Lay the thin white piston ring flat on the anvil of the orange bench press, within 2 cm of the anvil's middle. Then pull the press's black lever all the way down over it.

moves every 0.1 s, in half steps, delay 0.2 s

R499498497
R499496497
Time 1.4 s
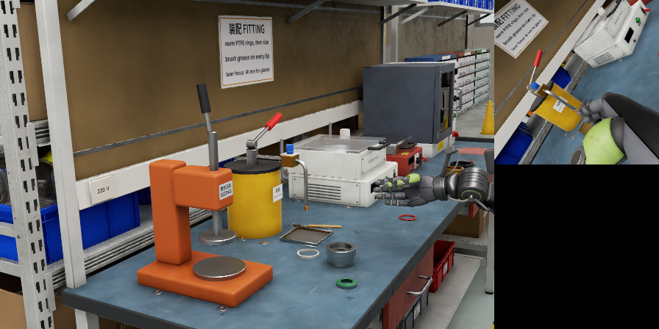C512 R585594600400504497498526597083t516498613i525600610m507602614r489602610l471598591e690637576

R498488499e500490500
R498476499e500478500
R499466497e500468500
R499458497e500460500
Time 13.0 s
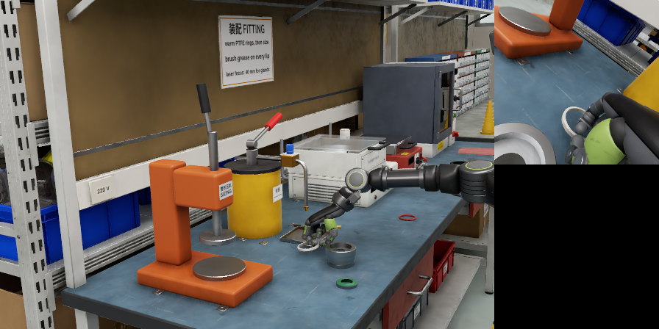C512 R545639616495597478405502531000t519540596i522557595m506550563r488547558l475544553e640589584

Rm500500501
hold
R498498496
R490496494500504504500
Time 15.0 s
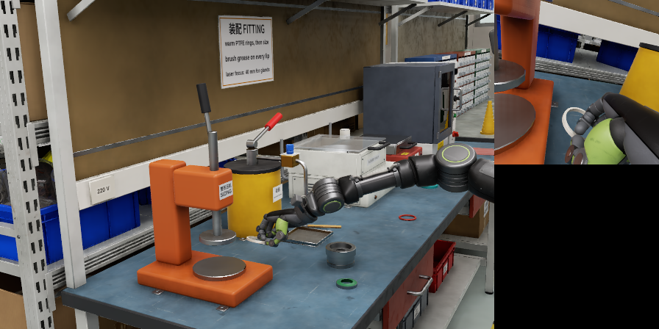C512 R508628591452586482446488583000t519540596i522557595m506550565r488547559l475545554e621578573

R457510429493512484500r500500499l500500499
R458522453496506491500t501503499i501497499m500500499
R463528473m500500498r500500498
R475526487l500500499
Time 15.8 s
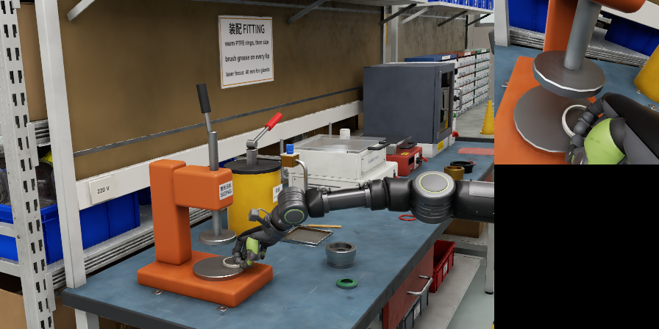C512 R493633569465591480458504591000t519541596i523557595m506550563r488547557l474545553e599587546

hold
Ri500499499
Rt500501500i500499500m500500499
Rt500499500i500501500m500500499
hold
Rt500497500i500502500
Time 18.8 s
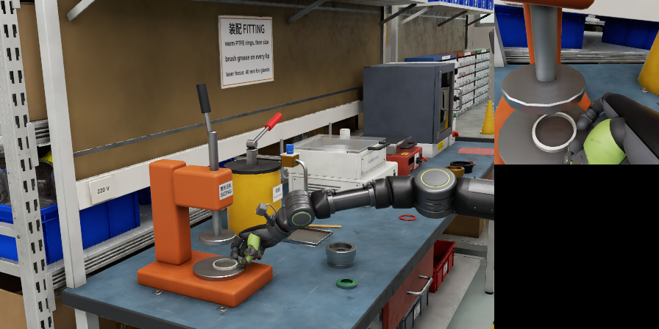C512 R490633575450582473458504591009t519533597i521567597m507550571r488546564l474544558e602588553

R530478511
R542464516
R545446518
R543434514e545458541
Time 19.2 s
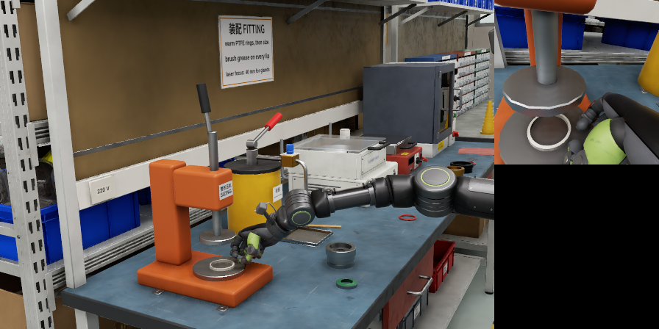C512 R492631575449582474458503591009t519533597i521567597m507550571r488546564l474544558e604585556

R533434511
R522444506500498500500
R511466502
hold
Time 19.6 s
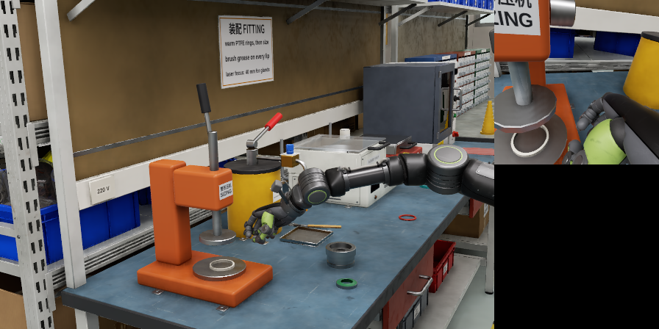C512 R500619579449582474459503591009t519533597i521567597m507550571r488546564l474544558e613576565

R501498498
hold
hold
R502492497
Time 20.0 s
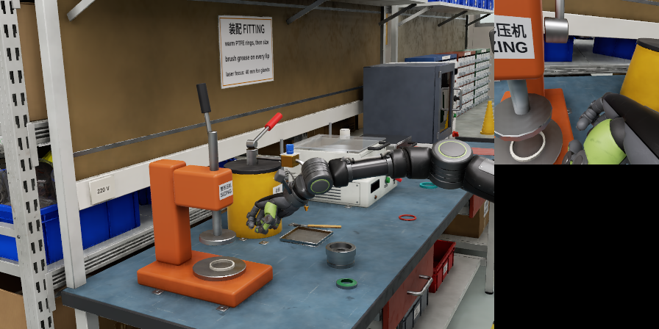C512 R501615580449582473458503591009t519533597i521567597m507550571r488546564l474544558e615574566

R501480498e500484500
R501466498e500468500
R501452498e498458499
R500448496e499456497
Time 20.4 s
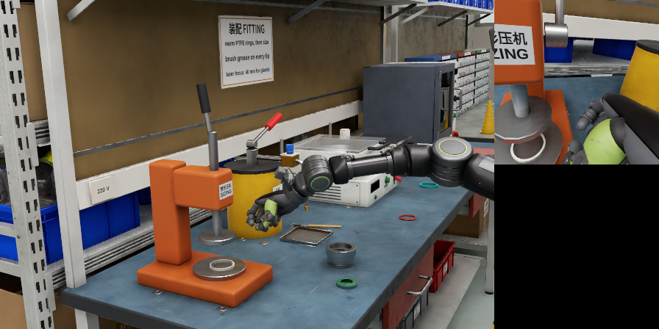C512 R501612580449582473458503591009t519533597i521567597m507550571r488546564l474544558e615572566

R499452497e498458499
R501454498e500458500
R501460498e500460500
R501458498e500460500
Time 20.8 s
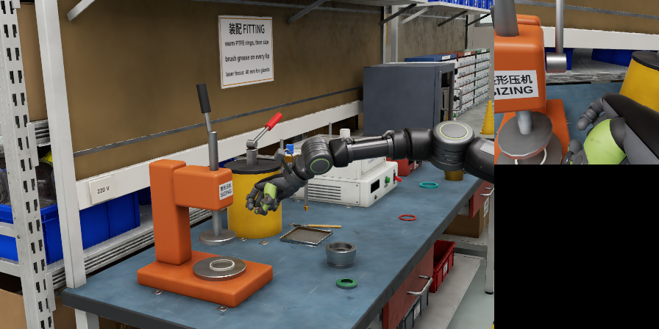C512 R501602580449582473458503591009t519533597i521567597m507550571r488546564l474544558e615563566

R499458497e500460500
R501456498e500458500
R502458497e500458500
R502458497e500458500
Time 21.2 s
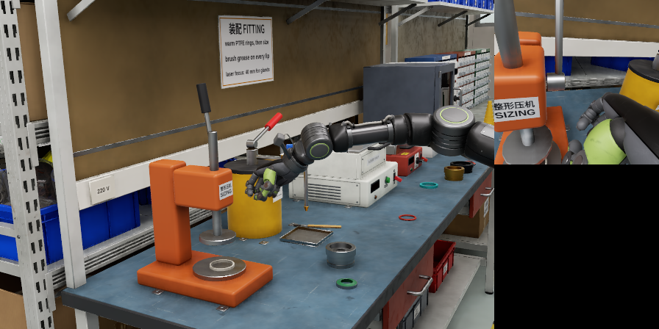C512 R501593580449582473458503591009t519533597i521567597m507550571r488546564l474544558e615554566

R501456498e500460500
R499458497e498462499
R499466497e499462502
R500480496e499472502
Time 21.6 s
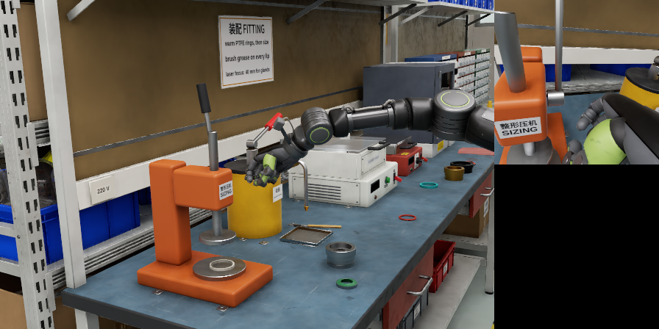C512 R502584580449582473458503591009t519533597i521567597m507550571r488546564l474544558e615545566

R501492498
hold
hold
hold
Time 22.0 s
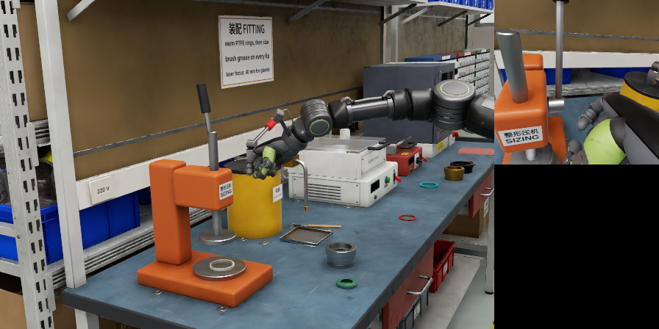C512 R501581580449582473458503591009t519533597i521567597m507550571r488546564l474544558e615540566

hold
Rt500500501i500501501
Rt499495507i499507508m499500509r500499503
Rt498487512i500519513m499507526r499499522l500499509
Rt498473515i501525511m499530540r499515542l499507528
R502498497t498470510i504525504m501551534r498546544l497533537
